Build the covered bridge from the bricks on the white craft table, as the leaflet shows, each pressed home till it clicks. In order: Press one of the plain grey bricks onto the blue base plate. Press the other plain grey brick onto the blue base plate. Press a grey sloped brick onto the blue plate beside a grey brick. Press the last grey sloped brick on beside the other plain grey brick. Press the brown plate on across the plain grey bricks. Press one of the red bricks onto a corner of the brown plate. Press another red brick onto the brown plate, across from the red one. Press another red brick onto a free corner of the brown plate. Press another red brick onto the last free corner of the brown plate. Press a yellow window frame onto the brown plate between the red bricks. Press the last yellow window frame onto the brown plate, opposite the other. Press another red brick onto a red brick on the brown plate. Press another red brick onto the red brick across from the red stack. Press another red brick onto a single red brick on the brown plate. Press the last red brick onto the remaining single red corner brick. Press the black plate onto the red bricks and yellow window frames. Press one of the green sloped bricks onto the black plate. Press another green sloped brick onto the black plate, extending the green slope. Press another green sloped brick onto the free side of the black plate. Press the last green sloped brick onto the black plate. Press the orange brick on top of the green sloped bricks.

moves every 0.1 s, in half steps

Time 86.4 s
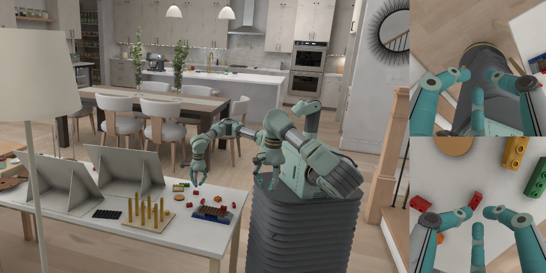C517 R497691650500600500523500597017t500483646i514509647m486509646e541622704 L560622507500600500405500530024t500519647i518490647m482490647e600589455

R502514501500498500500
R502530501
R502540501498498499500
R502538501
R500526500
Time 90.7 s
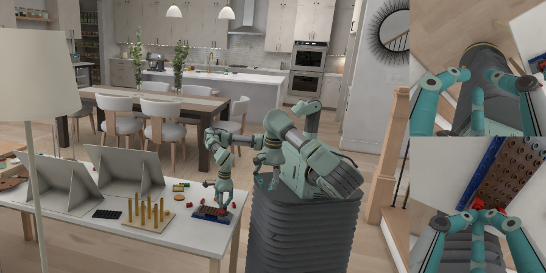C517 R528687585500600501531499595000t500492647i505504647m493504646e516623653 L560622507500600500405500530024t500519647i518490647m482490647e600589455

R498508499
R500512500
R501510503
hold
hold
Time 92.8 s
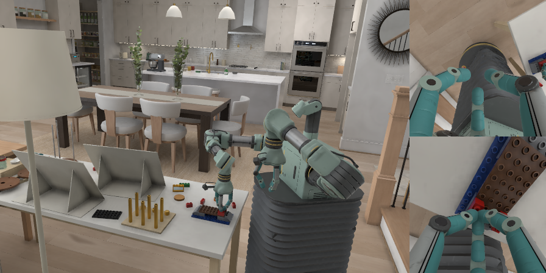C517 R528691584499600500532501595000t500492646i505504647m493504647e517626654 L560622507500600500405500530024t500519647i518490647m482490647e600590455

R501504503
R501500503
R501498503
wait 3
R503496502t500505497i493495495m507496495
Rt500497499i503501498m498501498
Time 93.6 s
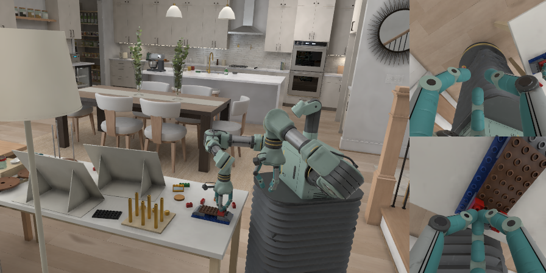C517 R527691585500600500532500595000t500492646i505503647m493504646e516626654 L560622507500600500405500530024t500519647i518490647m482490647e600590455

R501492503t500492500i509505500m493504500
R498478508500498500500t500492501i509505501m492504501
R492464516500492500500t500494501i507504501
R480462540500472500500
R470470561500450500500m499501500
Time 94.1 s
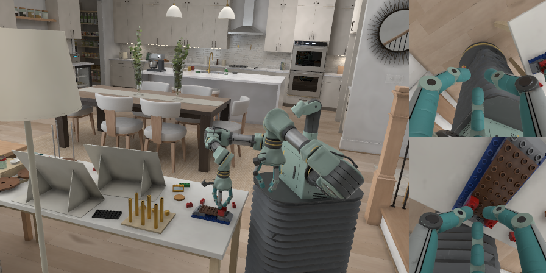C517 R526686587500600500525500597017t500483647i514508646m485508647e517623656 L560622506500600501405500530024t500519647i518490647m482490647e600590455

R459482578500428500500
R456490583500414500500
R456496583500406500500
R456498579500402500500
R458500575500402500500
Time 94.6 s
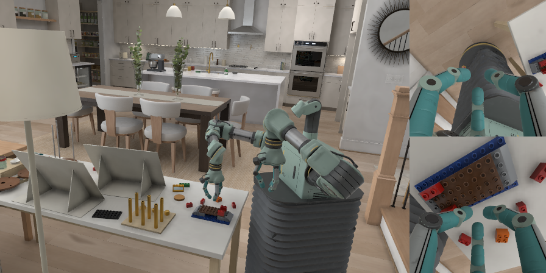C517 R517685603500600500468500595018t500483647i515509646m485508647e521616671 L560622507500600500405500530024t500519647i518490647m482490647e600590455

R458500575500400500500
R459502578500400500500
R458502580500402500500
R457506582500408500500
R458510580499418502500
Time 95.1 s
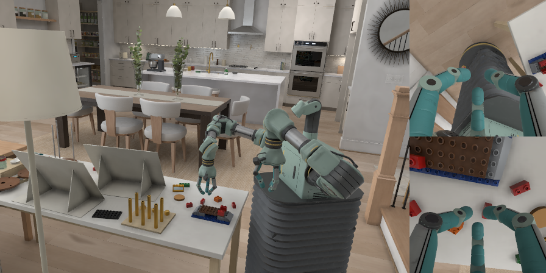C517 R510686616500600500421500562018t500483647i515509646m485508647e527613683 L560622507500600500405500530024t500519647i518490647m482490647e600590455

R465524565500440500500
R475532548500460500500
R485530528
R494518513
hold
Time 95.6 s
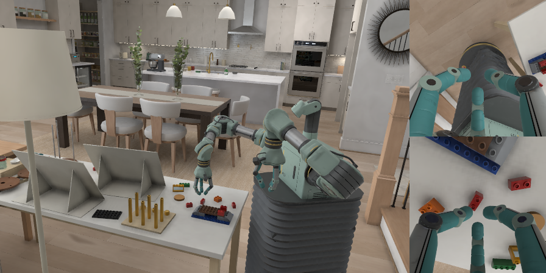C517 R504691625500600499407501537018t500483647i515509646m485508647e530615689 L560622507500600500405500530024t500519647i518490647m482490647e600590455

hold
hold
R502516501
R501532503501500503500
R501542503
R502540501
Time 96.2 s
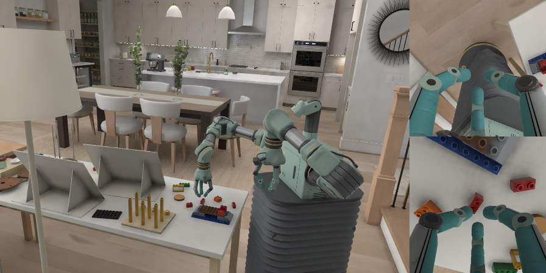C517 R504695625500600500407500537018t500483647i515509646m485508647e530617688 L560622507500600500405500530024t500519647i518490647m482490647e600590455

R502526501
R503514499500500500500
hold
hold
hold
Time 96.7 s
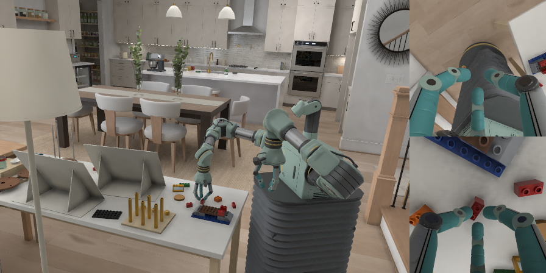C517 R504699625499600500407500537018t500483647i515509646m485508647e529619688 L560622507500600500405500530024t500519647i518490647m482490647e600590455

hold
R500496500t500505500i496498500m505497500
R498496499
Rt500505500i496497500m505497500
Rt500505500i496497500m505497500
Rt500505500i496497500m505497500
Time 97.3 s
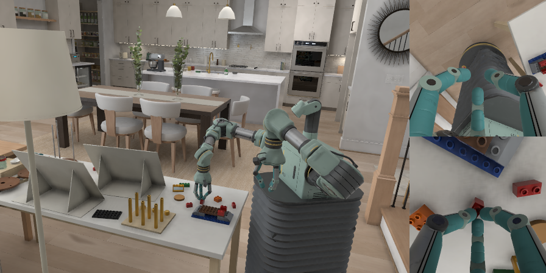C517 R504699625500600500407500537004t500490647i510505647m491505647e529619688 L560622507500600500405500530024t500519647i518490647m482490647e600590455

Rt500505500i495498500m505497500
R502498501t500505500i495498500
Rt500502499i498499499m503498498
Rt500507497i493496496m509495495
R502496501t500510495i489493493m513492492
R503478499500502500500t500511494i487492492m514491491
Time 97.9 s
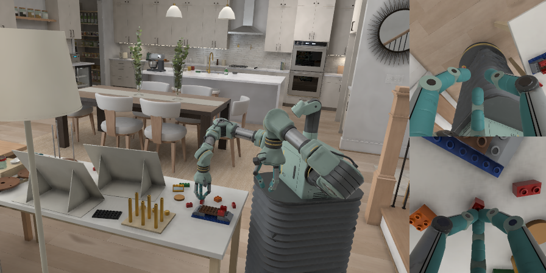C517 R504698625500600500407500537000t500493647i507505647m495504647e529619688 L560622507500600500405500530024t500519647i518490647m482490647e600590455

R503458495500508500500t500511494
R504446486500526500500
R506448475500550500500
R508458467500572500500t500510495i489493494m511492493
R510464461500586500500
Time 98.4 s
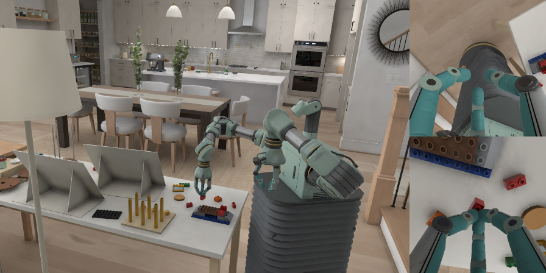C517 R504690621500600500420500560000t500493647i506505647m495504647e529615686 L560622507500600500405500530024t500519647i518490647m482490647e600590455

R509472459500594500500
R509476459500598500500
R511478460500600500500i488492492m513491492
R511480460500602500500t500511494
R512480458500600500500
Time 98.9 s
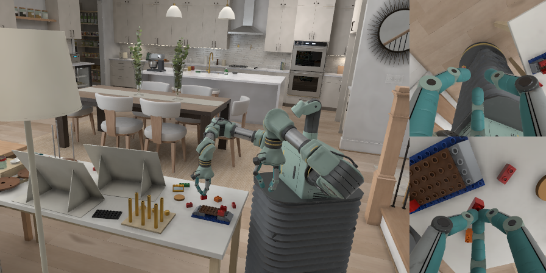C517 R506686614500600500466500594000t500493647i506504647m495504648e526616681 L560622507500600500405500530024t500519647i518490647m482490647e600590455

R511482455500598500500
R511484455499590502500
R510490457499578502500
R510502464499556502500
R508514472500536500500
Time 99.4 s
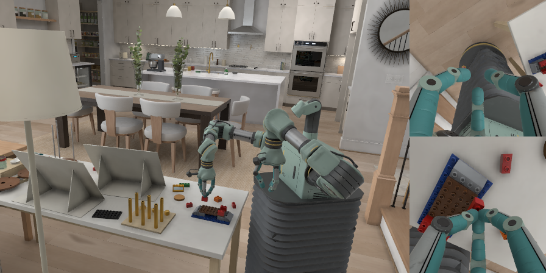C517 R508684605500600500525500597000t500493647i506504647m495504648e523618674 L560622507500600500405500530024t500519647i518490647m482490647e600590455

R505516484498520499500
R502512492
R501506498
hold
hold
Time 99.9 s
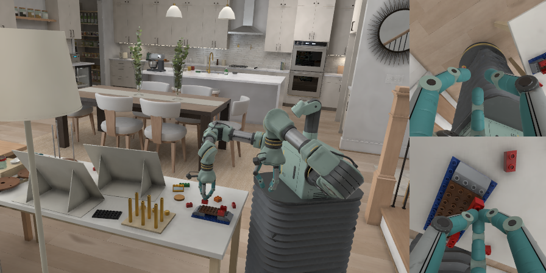C517 R508687604500600500531500595000t500493647i506504647m495504648e522620672 L560622507500600500405500530024t500519647i518490647m482490647e600590455

hold
R503504499503502499500
R503508499506502499500
R504512498507504497500
R504512498507502497500
R503510499
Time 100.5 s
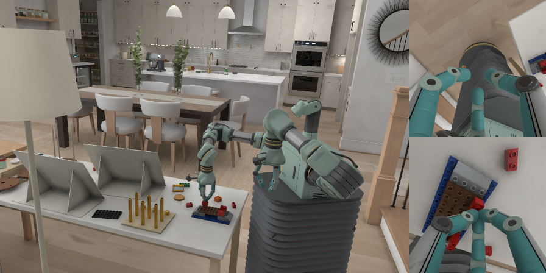C517 R508689603502600503533497594000t500493647i506504647m495504648e521621670 L560622507500600500405500530024t500519647i518490647m482490647e600590455

R504508500
R503504502502500501500
hold
hold
hold
R502506501
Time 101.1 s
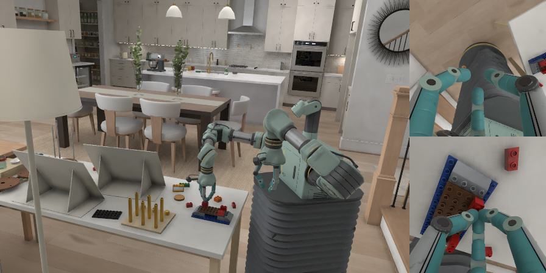C517 R509690603501600504533496594000t500493647i506505647m495504648e521621670 L560622507500600500405500530024t500519647i518490647m482490647e600590455

R502512501
R502516501
R502516501
hold
hold
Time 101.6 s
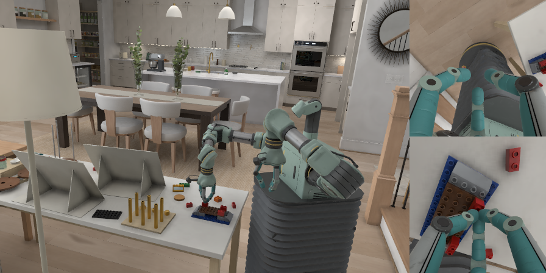C517 R508691603501600504533496594000t500494647i506505647m495505648e520622669 L560622507500600500405500530024t500519647i518490647m482490647e600590455

R502510504
R502506504
R502502504
R502500504
R502498504
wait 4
R502498501t500509495i490493493m511492492
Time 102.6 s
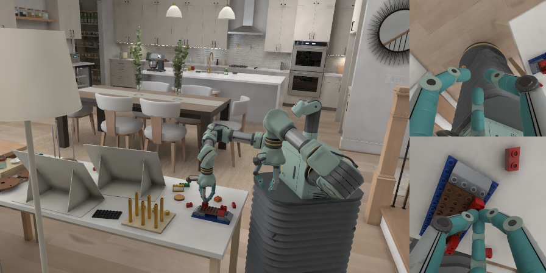C517 R508691603501600504533496594000t500493647i506505647m495504648e520622670 L560622507500600500405500530024t500519647i518490647m482490647e600590455

Rt500501497i497497496m503497496
R502496501t500493499i505502499m494502498
R502492501t500490500i508504500m491504500
R498478503497498501500
R491464506494494501500
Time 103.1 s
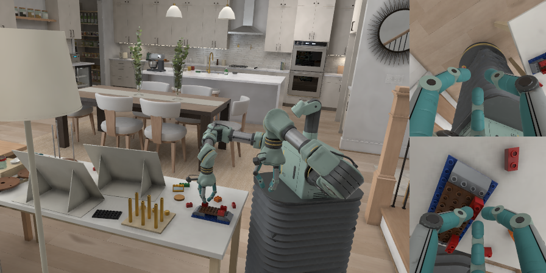C517 R508689603501600503532496595015t500483647i514508647m487508647e521621670 L560622507500600500405500530024t500519647i518490647m482490647e600590455

R471462520493476503500
R450470532493456503500
R432484543494434501500
R421496548497420501500
R421506548498420499500
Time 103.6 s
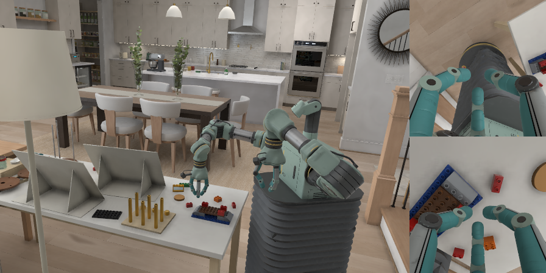C517 R497685610500600500498500600018t500483647i515508647m486508647e523617674 L560622507500600500405500530024t500519647i518490647m482490647e600590455

R426512544500426500500
R444524534500446500500
R462536524499464502500
R482532515
hold
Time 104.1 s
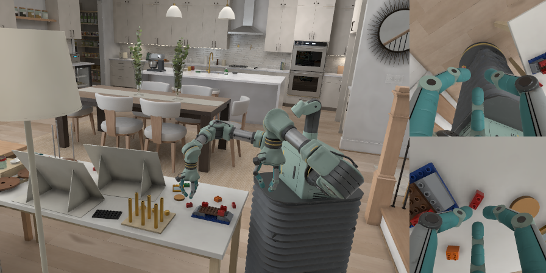C517 R488691615500600500468500595018t500483647i515508647m486508647e523618675 L560622507500600500405500530024t500519647i518490647m482490647e600590455

R498506503
hold
hold
hold
R502514501
R502530501
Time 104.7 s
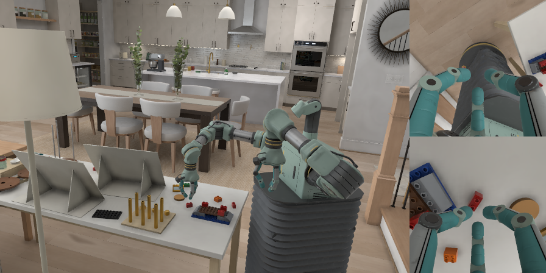C517 R488692615500600500468500595018t500483647i515508647m486508647e523619675 L560622507500600500405500530024t500519647i518490647m482490647e600590455

R502542501503500499500
R502540501
R502528501
hold
hold
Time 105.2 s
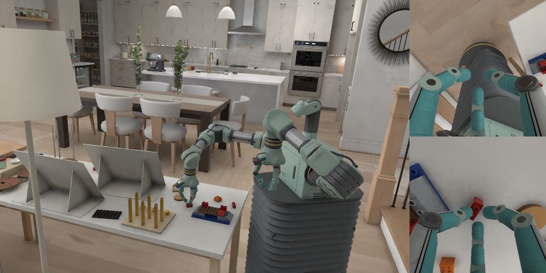C517 R488699615500600501468499595018t500483647i515508647m486508647e522623674 L560622507500600500405500530024t500519647i518490647m482490647e600590455

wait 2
Rt500505500i496498500m505497500
Ri495497500
Rt500506500m506497500
Rt500506500i495497500m506497499
Rt500504500i495497500m506496499
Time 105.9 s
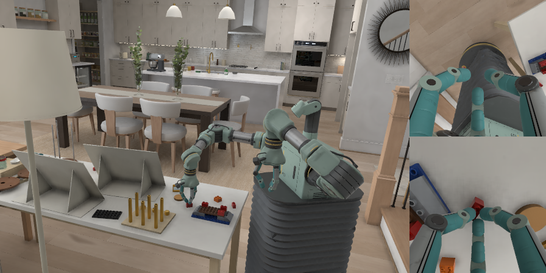C517 R488699615500600501468499595007t500488647i510506647m491506648e522623674 L560622507500600500405500530024t500519647i518490647m482490647e600590455

Rt500500499i495497500
Rt500502499i498499499m502498499
Rt500507497i494497496m506496496
Rt500510496i490495493m510494493
Rt500509496
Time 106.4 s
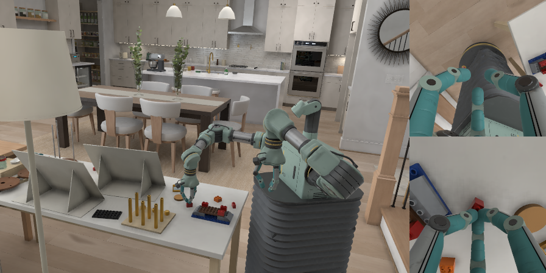C517 R488699615500600501468499595000t500492646i507504647m495504647e522623674 L560622507500600500405500530024t500519647i518490647m482490647e600590455

Rt500507497i492495495m508495495
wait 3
R502494501
R503474499499502502500
R506450494497508501500
R521426473497526501500
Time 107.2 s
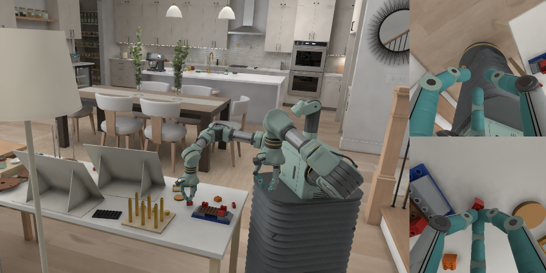C517 R488696615500600500469500595000t500492647i507504647m495504647e522622675 L560622507500600500405500530024t500519647i518490647m482490647e600590455

R540416450497548501500
R559424423500570500500
R570438409500582500500
R574462407500580500500
R571484412500570500500t500507496i491494494m509494494
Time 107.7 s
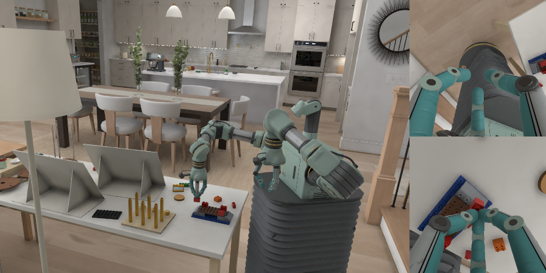C517 R499683600500600500515500599000t500492647i507504647m495504647e521616668 L560622507500600500405500530024t500519647i518490647m482490647e600590455

R555508433500550500500t500508496i490494494m510494494
R535524458500532500500i491495494m509494494
R518524478t500507497i492495495m508495495
R510518492
hold
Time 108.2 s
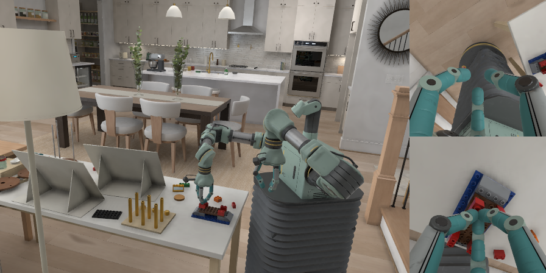C517 R505686592500600500533500595000t500492647i507504647m495504647e518620661 L560622507500600500405500530024t500519647i518490647m482490647e600590455

hold
hold
hold
R499504502
R497510501498498499500
R497514501
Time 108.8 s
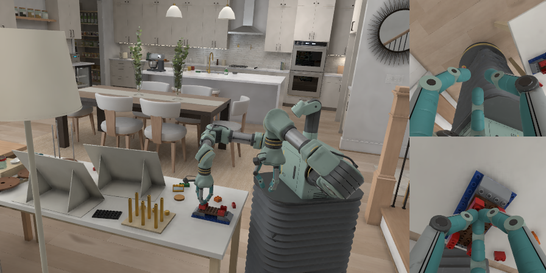C517 R505688592500600500532500595000t500493647i507504647m495504647e518621661 L560622507500600500405500530024t500519647i518490647m482490647e600590455

R500512500
R500510500498500499500
R502506501
hold
hold
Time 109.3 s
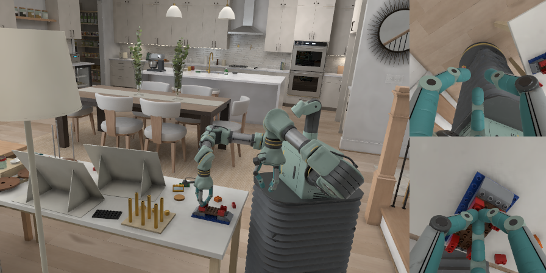C517 R504690592500600499532501595000t500493647i507504647m495504647e518622661 L560622507500600500405500530024t500519647i518490647m482490647e600590455

hold
hold
hold
R503498502
hold
hold
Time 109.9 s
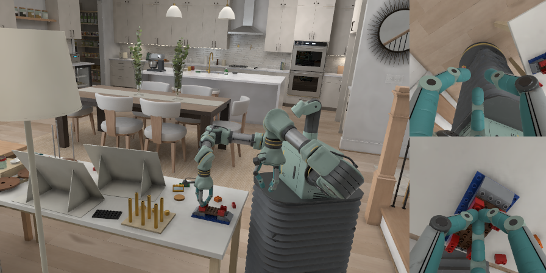C517 R505690592501600499532501595000t500493647i507504647m495504647e518622661 L560622507500600500405500530024t500519647i518490647m482490647e600590455

R503498502
R503500502
R503506502
R502512501
R502516501
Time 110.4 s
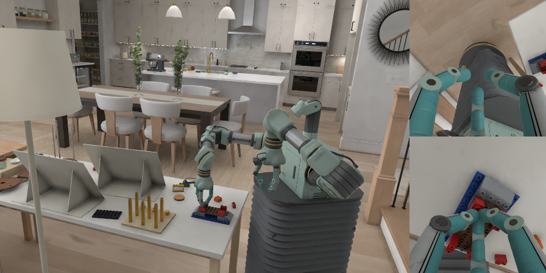C517 R505690592500600499532501595000t500493647i507504647m495504647e518623662 L560622507500600500405500530024t500519647i518490647m482490647e600590455

R502518501t500507496i491494494m509494494
Rt500508496i490494494m510493494
R503512502501500498500t500509495i489493493m511492493
R502510504
R502506504
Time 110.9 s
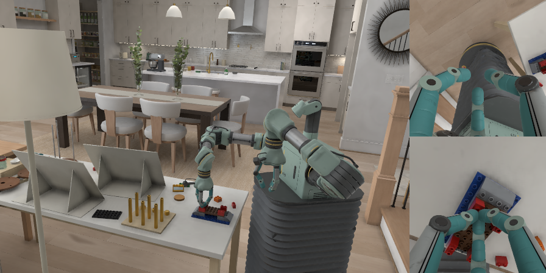C517 R505691592500600498532501595000t500493646i507505646m495504646e518623661 L560622507500600500405500530024t500519647i518490647m482490647e600590455

R502502504
R503500502
R503498502
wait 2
Rt500508496
R503496502t500504497i493495495m506495495
Rt500496499i502500498m497500498
R501492503t500491500i507504500m491504500
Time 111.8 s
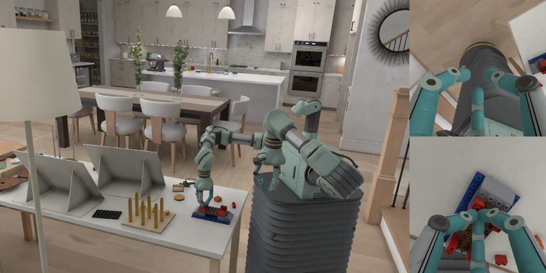C517 R505691592501600499532501595000t500492646i507504646m494504646e518623661 L560622507500600500405500530024t500519647i518490647m482490647e600590455

R496478510502504501500i508504501m491505501
R490464520502512501500t500494501
R478460543502534501500i503502501
R467466564501556503500
R461476579502578501500
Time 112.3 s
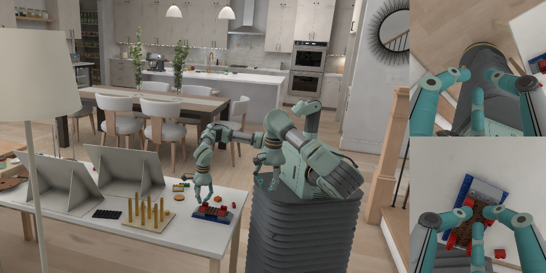C517 R502686597500600500544500590018t500483647i515508647m485509647e519620665 L560622506500600501405500530024t500519647i518490647m482490647e600590455

R459484585502592501500
R461488582500598500500
R462490577500600500500
R465492572500602500500
R464492570502602501500
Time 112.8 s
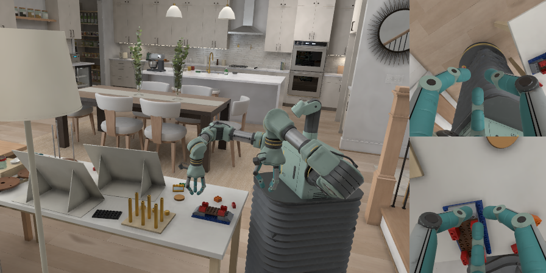C517 R494684612500600500589500546018t500483647i515509647m485509647e523621676 L560622507500600500405500530024t500519647i518490647m482490647e600590455

R468492567502602501500
R467492564502602501500
R469494566500602500500
R467496564500602500500
R469496566500600500500
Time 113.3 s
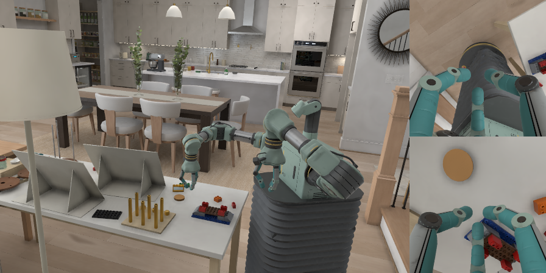C517 R488683625500600500598500479018t500483647i515509647m485509647e526624684 L560622507500600500405500530024t500519647i518490647m482490647e600590455

R468494567500600500500
R465494568502600501500
R466496571502602501500
R464496574502602501500
R462496577500602500500
